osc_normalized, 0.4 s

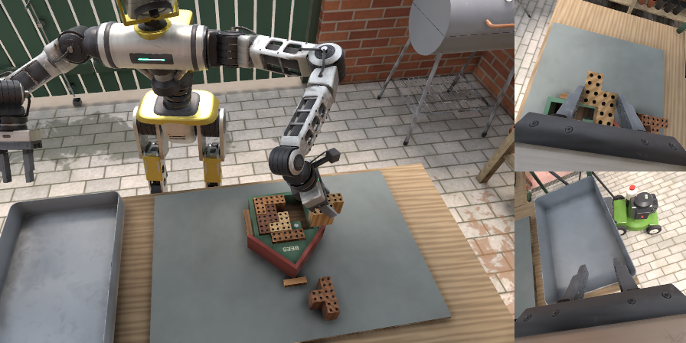R 426 -301 203, 64 3 -77, 5 -100 0, 45. L 455 483 178, -8 57 -82, 99 16 1, 58. Base. Camera 973 307 916, -64 -1 -77, -3 100 2

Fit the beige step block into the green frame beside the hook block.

[0.000, 0.000, 0.000, 0.000, 0.000, 0.000, 0.17, -0.344, -0.406, -0.045, 0.001, 0.002, 0.014, 0.13, 0.000, 0.000, 0.000]
